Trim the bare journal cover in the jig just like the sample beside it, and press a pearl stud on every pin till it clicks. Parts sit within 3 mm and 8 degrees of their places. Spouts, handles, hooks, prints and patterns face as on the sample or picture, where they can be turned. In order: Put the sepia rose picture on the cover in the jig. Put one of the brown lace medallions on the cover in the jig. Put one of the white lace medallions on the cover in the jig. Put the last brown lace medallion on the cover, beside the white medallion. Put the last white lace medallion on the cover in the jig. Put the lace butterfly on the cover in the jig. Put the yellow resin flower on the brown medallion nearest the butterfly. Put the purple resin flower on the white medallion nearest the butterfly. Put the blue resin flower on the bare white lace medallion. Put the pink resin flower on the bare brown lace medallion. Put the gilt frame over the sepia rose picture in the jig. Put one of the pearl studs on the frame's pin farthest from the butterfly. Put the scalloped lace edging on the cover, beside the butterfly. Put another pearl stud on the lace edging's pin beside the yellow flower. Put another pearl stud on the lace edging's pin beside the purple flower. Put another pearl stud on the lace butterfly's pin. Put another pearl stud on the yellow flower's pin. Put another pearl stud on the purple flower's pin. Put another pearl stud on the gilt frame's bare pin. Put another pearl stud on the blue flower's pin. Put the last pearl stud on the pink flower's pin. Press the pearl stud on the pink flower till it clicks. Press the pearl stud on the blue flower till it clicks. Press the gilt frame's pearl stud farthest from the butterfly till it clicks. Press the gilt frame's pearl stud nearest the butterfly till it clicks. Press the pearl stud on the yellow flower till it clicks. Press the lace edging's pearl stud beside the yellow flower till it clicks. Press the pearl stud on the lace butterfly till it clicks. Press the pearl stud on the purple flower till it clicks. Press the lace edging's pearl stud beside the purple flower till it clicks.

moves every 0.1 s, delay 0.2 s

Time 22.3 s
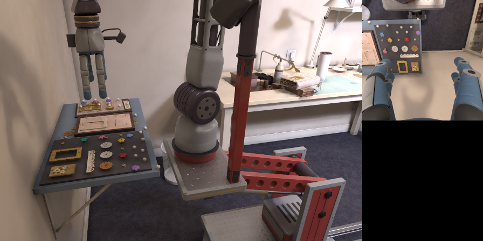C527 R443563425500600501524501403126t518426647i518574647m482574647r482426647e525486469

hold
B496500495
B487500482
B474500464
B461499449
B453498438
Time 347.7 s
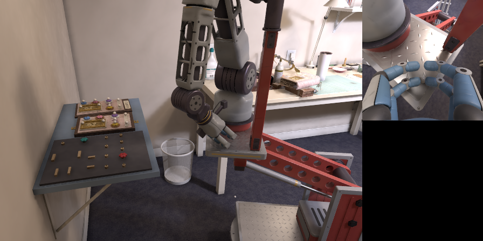C527 R540625456555575536555499416007t518488629i518510630m482512630r482488631e522487455

R482491503501510503500
R475492505501513504500
R470494505500515505500
R468496506500516506500
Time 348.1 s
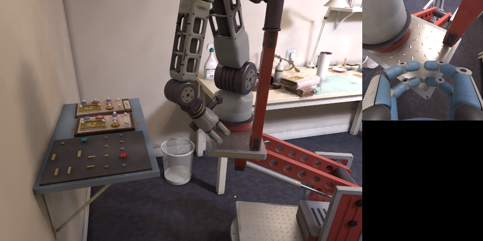C527 R534621457556577530545502411007t518488629i518510630m482512630r482488631e522484462

R467497506501517506500
R467498505501517505500
R468499505501516505500
R468500505501516506500
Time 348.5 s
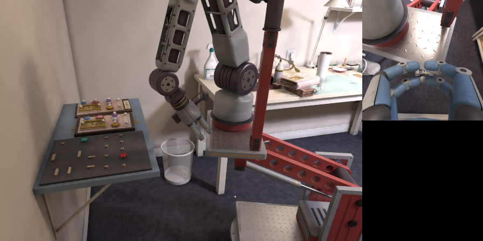C527 R521619459555582517522505402007t518488629i518510630m482512630r482488631e519482471

R468501505501516506500
R467502505501516506500
R467502505500516506500
R468503505500516506500
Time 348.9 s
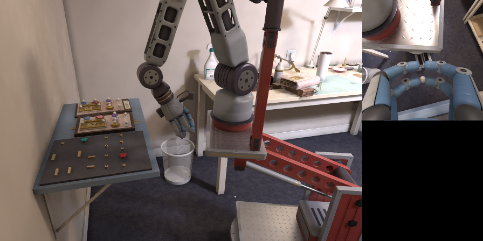C527 R507619461551586505497507400007t518488629i518510630m482512630r482488631e515482477

R468504505501516505500
R468505505501516505500
R467505505500517506500
R467506505500517506500
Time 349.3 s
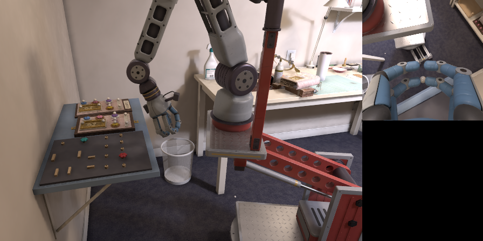C527 R493621463545589494473507404007t518488629i518510630m482512630r482488631e511483482

R466508505501516506500
R466511505501516506500
R467513505501516506500
R469516505500515505500
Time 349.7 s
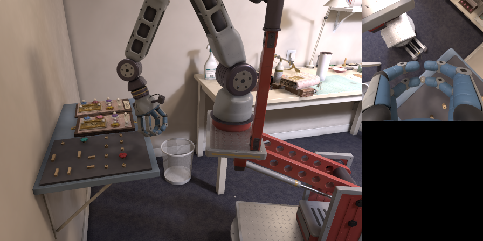C527 R478624465534593485451504413007t518488629i518510630m482512630r482488631e506485485

R472517504500514505500
R480519503500510504500
R488518502501506502500
R494514501501503501500
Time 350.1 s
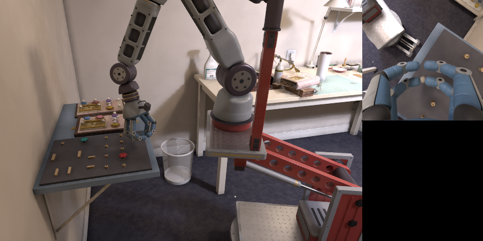C527 R466631467524595479433501426007t518488629i518510630m482512630r482488631e498489488

R497508500
R500503500
hold
hold
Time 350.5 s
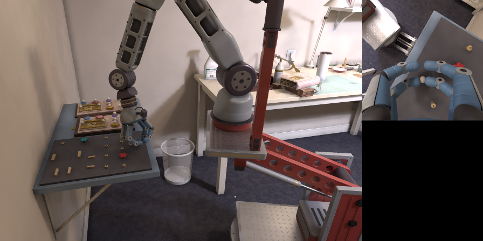C527 R463636467522595479430500428007t518488629i518510630m482512630r482488631e493492487

hold
R500501500
R500503500
R500505500
R500505500
R500505500
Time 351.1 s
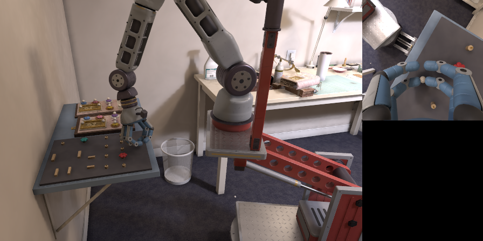C527 R463637467522595479430500428007t518488629i518510630m482512630r482488631e492493487

R500504500
R500505500
R500505500
R500504500
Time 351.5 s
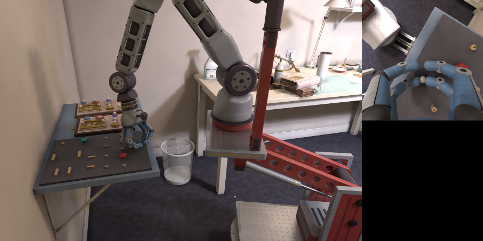C527 R463639467522595479430500428007t518488629i518510630m482512630r482488631e491494487

R500499500
hold
hold
hold
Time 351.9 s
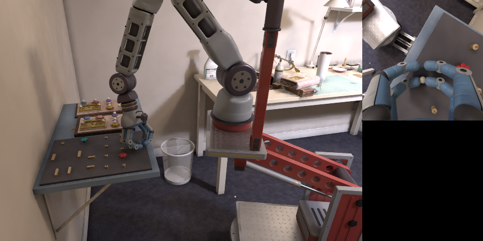C527 R463639467522595479430500428007t518488629i518510630m482512630r482488630e490494487

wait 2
Ri500501500m500498499r500502499
Rt500498500i500503500m500500499r500500499
R500499500t500497501i500505501m500503500r500497500
Rt500496501i500505501m500504500r500496500
Rm500504501r500496501
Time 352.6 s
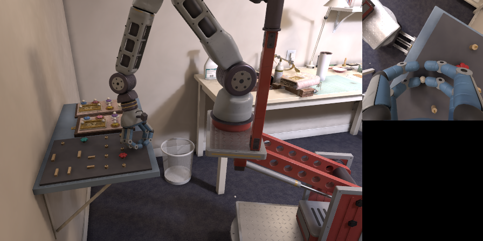C527 R463639467522595479430500428010t518487630i518512630m482512630r482488630e490494487

hold
hold
hold
hold
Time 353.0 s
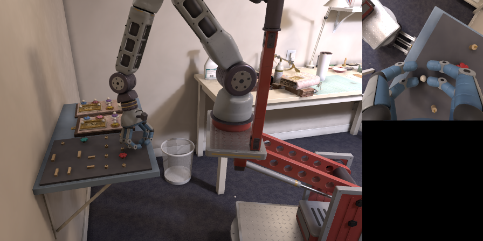C527 R463639467522595479430500428017t518483630i518516630m482516631r482484631e491494487

R500498500
R500493500
R501489500
R501488500
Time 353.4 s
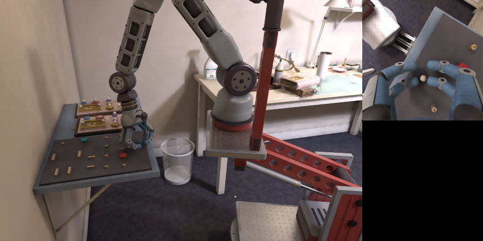C527 R463638467522595479430500428017t518483630i518516631m482516631r482484631e491494487

R500489500
R499493500
hold
hold
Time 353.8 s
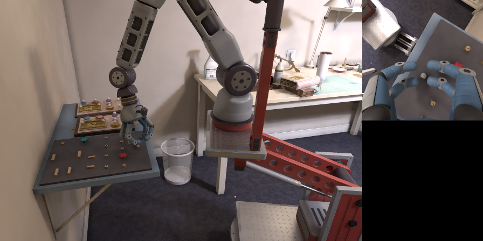C527 R463634467522595479430500428017t518483630i518516631m482516631r482484631e495491488

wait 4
R500499501501503501500t500504500i500497500m500497500r500503500
R499497502502506503500t500506500i500495500m500495500r500505500
R498497505504510505500i500495500m500495500r500505500
R496498508506514506500t500504500i500495500m500495500r500505500
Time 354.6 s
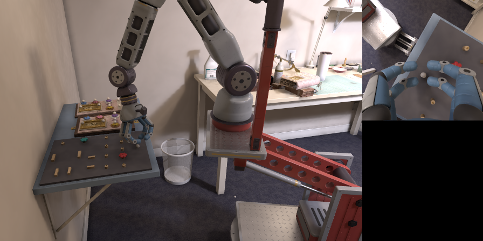C527 R463633467521595479429500429016t518484630i518516631m482516631r482484631e495491488

R495499511509518506500t500503500i500495500m500495500r500505500
R494500512511521507500t500503500i500495500m500495500r500505500
R494502512512521506500t500503500i500495500m500495500r500505500
R494503511512520505500t500504500i500496500m500496500r500504500
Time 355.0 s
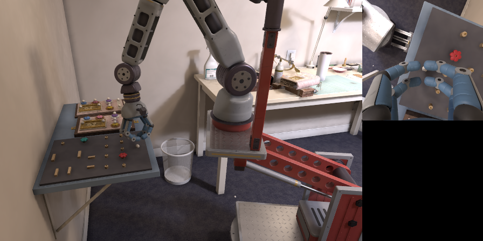C527 R461632471510598485417500444003t518490631i518510631m482510631r482490631e500488488

R496506507510517504500t500502500i500499500m500499500r500501500
R498506504508513503500t500502498i500496497m500496497r500504497
R499505502505508502500t500502498i500495497m500495497r500505497
R499503501503505501500
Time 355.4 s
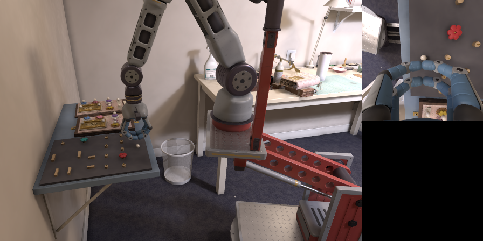C527 R459634475500600500405500470000t518493631i518506631m482507632r482493632e502487485

R500501500
hold
hold
hold
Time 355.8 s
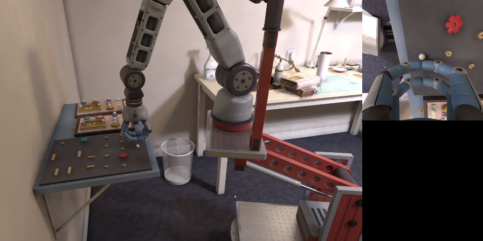C527 R458635476499600505402500478000t518493630i518505630m482506631r482494631e501488484

Rt500501499i500497498m500496498r500504498
hold
Rm500497498r500503498
hold
R500501499
R501505493
R502508487
R502509489
R501507496
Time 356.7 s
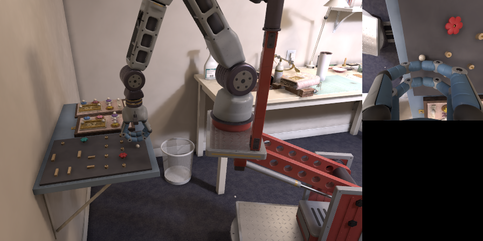C527 R459636475498600505402500478000t518493630i518505630m482506631r482494630e500489483

R500505500
R500503501t500501499m500498498r500502498
R500502500
hold
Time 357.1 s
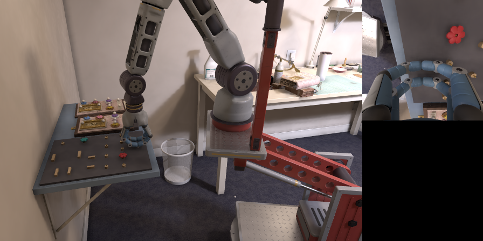C527 R459639472499600505402500478000t518493630i518505630m482506631r482494630e498490480

R500500502t500503499i500495498m500495498r500505498
R499500505t500505497i500492495m500491495r500509495
R499500506t500504498i500493496m500493496r500507496
R499501505
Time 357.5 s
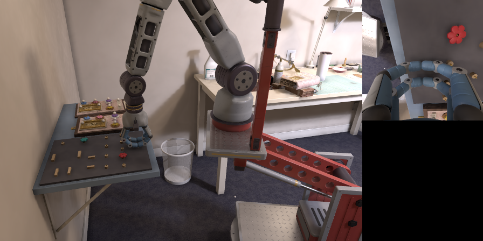C527 R459639472498600505402500478000t518493630i518505630m482506630r482494630e497491480

R499501505t500505498i500492496m500491496r500509496
R499501505t500506497i500490495m500490495r500510495
R499501506t500507496i500489493m500488493r500512493
R499501505t500508496i500487493m500486492r500514492
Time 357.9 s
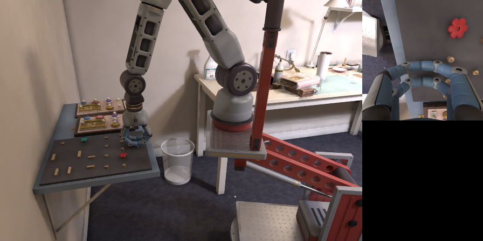C527 R459639475498600505402500478000t518493629i518505630m482506630r482494630e497490482

R499501503t500509495i500486491m500485490r500515490
Ri500485491m500484490r500516490
R500500501
R500497500
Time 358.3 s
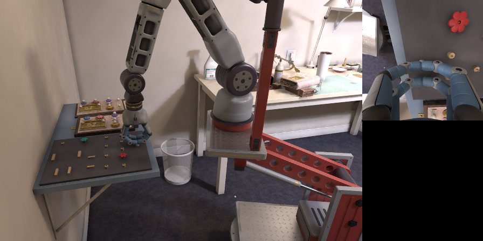C527 R458639476499600504402500478000t518494629i518505630m482506631r482494631e497490483

R500494500t500508495i500487492m500486491r500514491
R500492500t500507496i500489493m500488492r500512492
Rt500508495i500487492m500486491r500514491
Rt500509494i500486490m500485490r500515490
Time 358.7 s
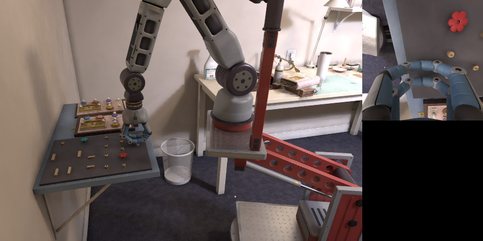C527 R458638477499600505402500478000t518493630i518504630m482506631r482494631e498490483

Rt500510494i500485490m500484489r500516489
hold
R500500500501500500500i500486490
R500499501506500501500t500505496i500491493m500490493r500510493
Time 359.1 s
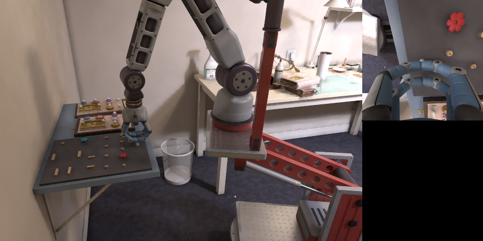C527 R458637477498600505402500478000t518493630i518504630m482506631r482494631e499489484

R500498501511500502500t500496499i500504498m500503498r500497498
R500498501513500503500t500489500i500512500m500511500r500489500
R500498502513500503500t500489501i500513501m500512500r500488500
R500498501508500502500t500493501m500509501r500491501
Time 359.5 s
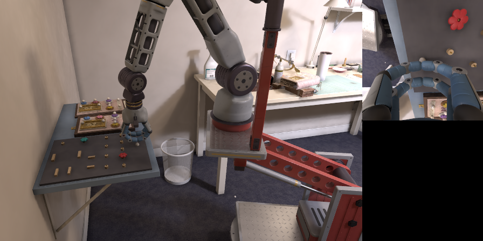C527 R458636477497599515402500478000t518491629i518506629m482507630r482493630e500489481

hold
Ri500501500
Rt500501500
Ri500499500m500499500r500501500
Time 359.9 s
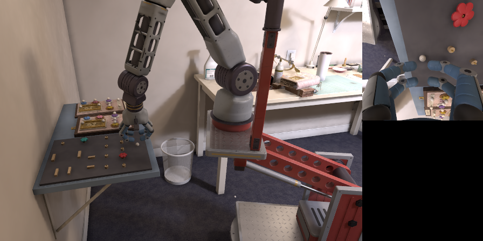C527 R458635478494597524402500478019t518482630i518517631m482517630r482483630e500490477

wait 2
R500505500501500500500
R499509500501499500500
R499510500
R500508501
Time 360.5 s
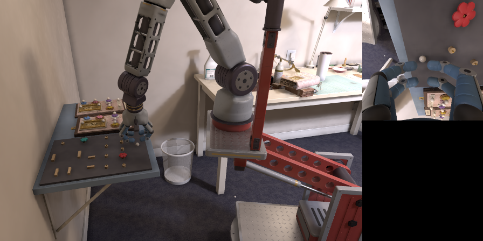C527 R458637478494597525402500478017t518483630i518517630m482516630r482484630e500490477

R500506501
R500504500
R500503500
R500502500
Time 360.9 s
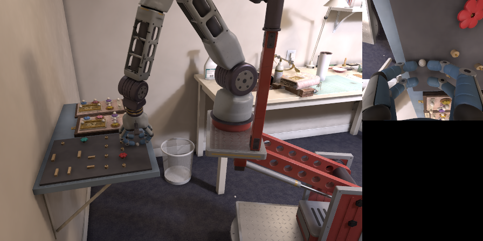C527 R458640478494597525403500477017t518483630i518517630m482516630r482484630e497492476

hold
hold
R500501499t500501500i500498500m500499500r500501500
R500502499t500505500i500495500m500495500r500505500
hold
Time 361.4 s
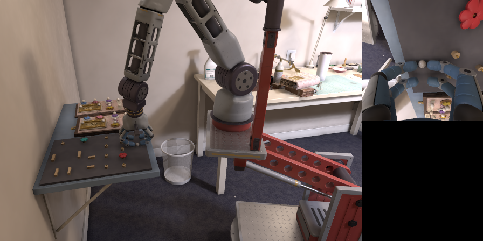C527 R458640478494597525403500477017t518483630i518516630m482516630r482484630e496493475

Rt500504500i500495500m500495500r500505500
Rt500499500i500499500m500499500r500501500
Rt500501498i500496497m500498498r500502498
Rm500498498r500502498
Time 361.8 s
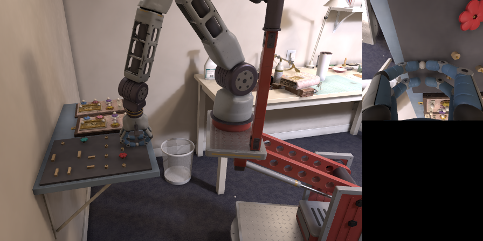C527 R458641478494597525403500477010t518487631i518513631m482511630r482489630e496493475

Rt500503499i500495498m500497499r500503499
Ri500497500m500498500r500502500
hold
hold
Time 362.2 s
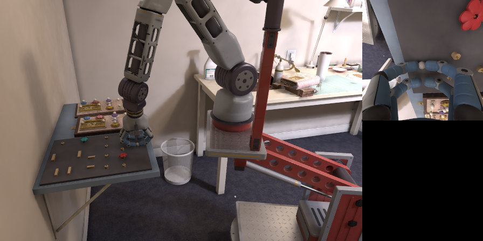C527 R458641478494597525403500477009t518487630i518512630m482509629r482491629e496493475

Rr500499500
Rm500501500
hold
R500499500
R500495500
R500489500
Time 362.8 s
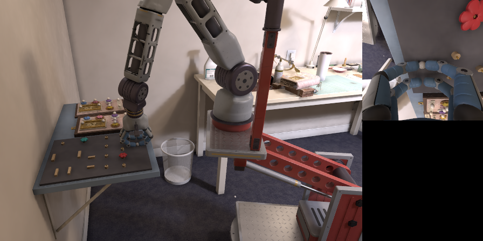C527 R458641478494597525403500477009t518487630i518512631m482509629r482491629e496493475

R500479500
R498473502500499500500
R485475511500496500500
R471482523500493500500
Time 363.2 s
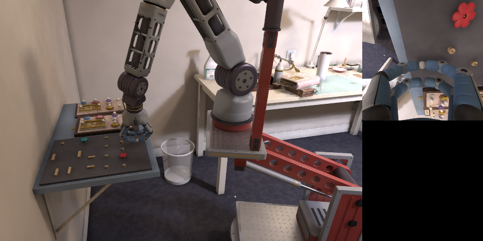C527 R458634478494597525403500477009t518487630i518512631m482509629r482491629e500490477

R461491531500491500500
R457497534500490500500
R454500536500490500500
R455500536500490501500
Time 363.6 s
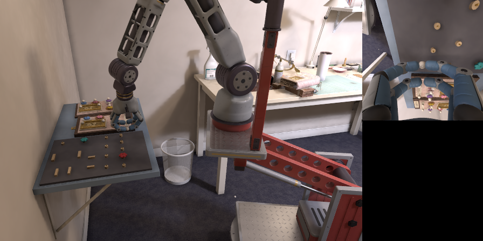C527 R445628488492597524406500467009t518487630i518512631m482509629r482491629e502488484

R455500536501490501500
R455500535501490501500
R455500535500490501500t500503499i500495498m500498500r500502500
R455500536500490501500
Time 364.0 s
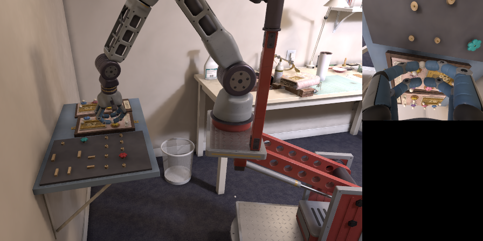C527 R426628504488597523412500453009t518487630i518512631m482509629r482491629e493492492

R455500536501490501500m500499500r500501500
R455500535501490501500
R457500534500491500500i500496498
R461501531500492500500
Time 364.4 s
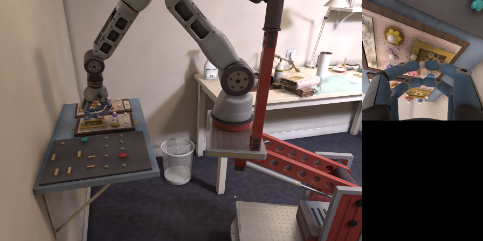C527 R407628519485597521419500441009t518487631i518512631m482508629r482492629e484499501

R469506524500493501500
R479510517500494501500
R489511509
R496508502
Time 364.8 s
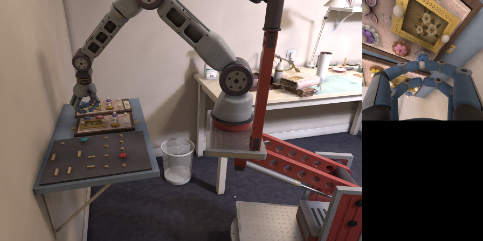C527 R392630531483597519426500432009t518487631i518512631m482508629r482492629e476507508

R500504499
hold
hold
hold
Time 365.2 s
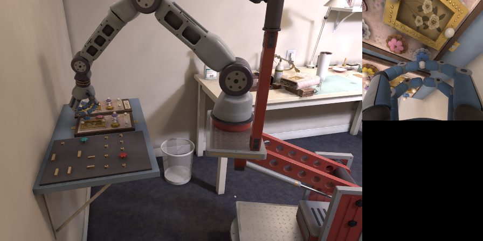C527 R391633532482597518428500431009t518487631i518512631m482508629r482492629e473511510

hold
R500501500
R499503500
R499505500
R499505500
R500504500
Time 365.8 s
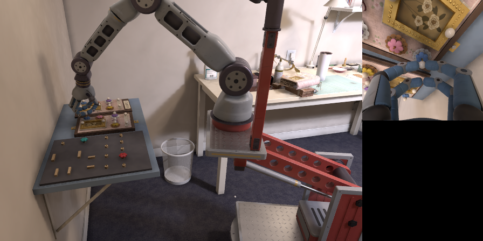C527 R390633532482597518428500431009t518487631i518512631m482508629r482492629e473511510

R500504500
R500505500
R500505500
R500504500
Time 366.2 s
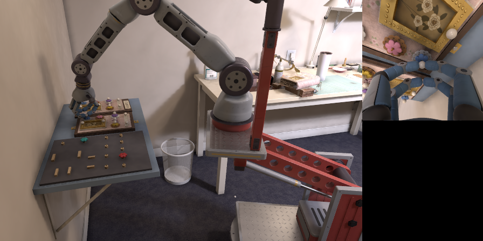C527 R390635532482597518427500431009t518487631i518512631m482508629r482492629e472512510

hold
hold
R500500500
hold
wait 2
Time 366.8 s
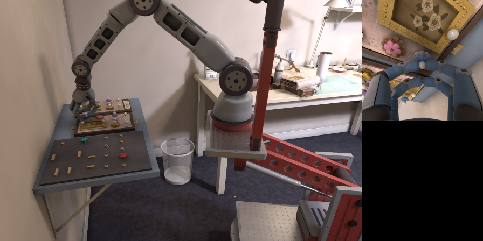C527 R390636532482597518427500431009t518487631i518512631m482508629r482492629e471513510

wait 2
Rt500502499i500497499
R500500500t500501500i500499500
Rt500499500i500501500
Rm500501500r500499500
R500500500t500499500m500502500r500498500
Rt500499500i500501500m500502500r500498500
Rt500496500i500504500m500504500r500496500
Rt500496500i500504500
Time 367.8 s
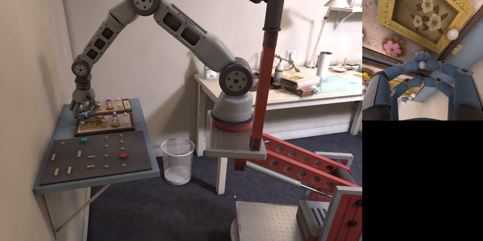C527 R390636532482597518427500431011t518486631i518514631m482509629r482491629e472513510

R500499500t500498500i500502500m500505501r500495501
R500497500m500504501r500496501
R500489500
R501482501m500502501r500498501
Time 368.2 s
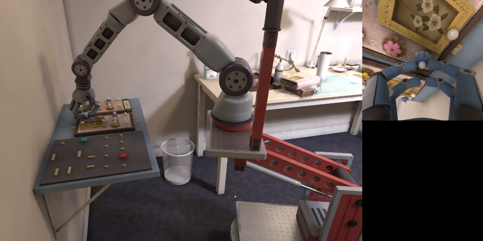C527 R390636532482597518427500431019t518483631i518517631m482513629r482487629e472513510

R506480504500502500500
R512481508499504499500
R519478513498506498500
R524474517498508498500
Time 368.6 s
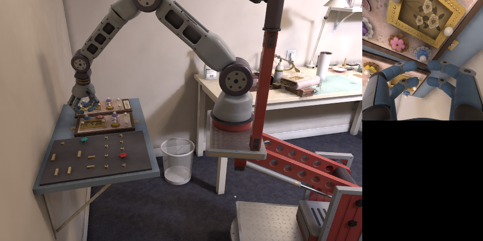C527 R391630533482597519427500432018t518483631i518517631m482516630r482484630e475509510

R530472521497510498500
R535472524497511497500
R538475529496512497500
R539480531495513497500
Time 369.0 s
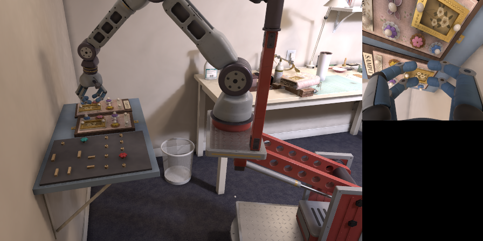C527 R401619539486598517420499440018t518483631i518517631m482516630r482484630e483501513

R540486533495513497500
R539490534495513498500
R540495535495513499500
R540498536495514499500
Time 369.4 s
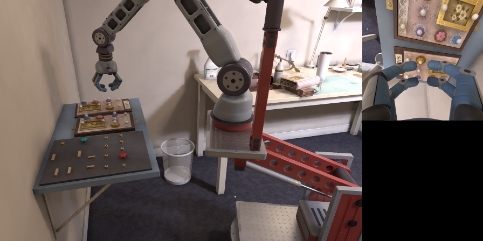C527 R418611552493599512410499456018t518483631i518517631m482516630r482484630e495493518

R540501536495514499500
R540503535495514499500
R541505534496514499500
R541507534496514500500
